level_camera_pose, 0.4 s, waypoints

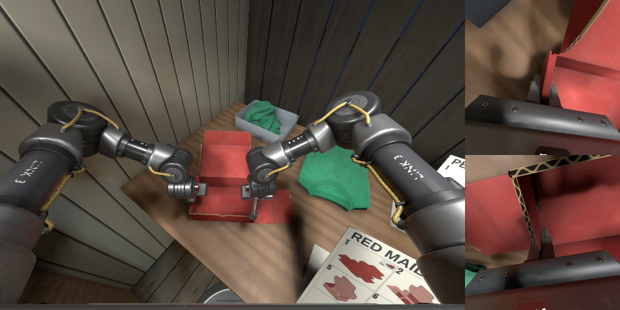R 86 642 351, 0 95 31, -100 0 0, 2. L -145 634 378, 2 89 46, 100 0 -4, 10. Base. Head 0 48. Camera 663, 0 74 68, 100 0 0
R521660338500595531400500500002 L464659344502589546600500496010 B500500500 E500500

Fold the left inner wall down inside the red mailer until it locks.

R521661338500595531400500499000 L464659345503587550600500495024
